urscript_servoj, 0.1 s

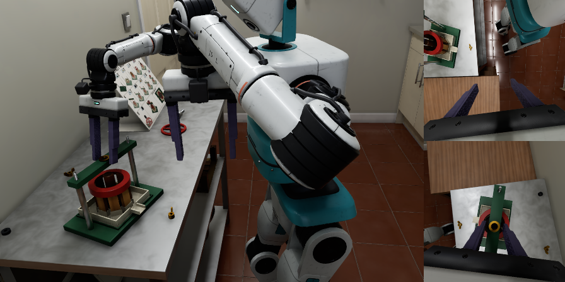R joints 105 13 -96 73 104 -76 3, 553 14 185, 14 22 -97, 83 -55 0, 48. L joints 120 64 -78 123 125 -114 -32, 295 265 303, 0 0 -100, -98 18 0, 94. Torso joints 384. Base. Camera 343 866 641, -9 -88 -46, -99 14 -7
servoj([1.8253, 0.2242, -1.6829, 1.2754, 1.8086, -1.3282, 0.0555]) # right
rq_move(160) # right
servoj([2.1010, 1.1130, -1.3557, 2.1491, 2.1873, -1.9859, -0.5548]) # left
rq_move(68) # left
set_torso([0.384])
set_base([0.000, 0.000, 0.0000])

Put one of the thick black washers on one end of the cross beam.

servoj([1.8385, 0.2341, -1.6730, 1.2839, 1.8173, -1.3484, 0.0565]) # right
set_base([0.000, 0.000, -0.0003])
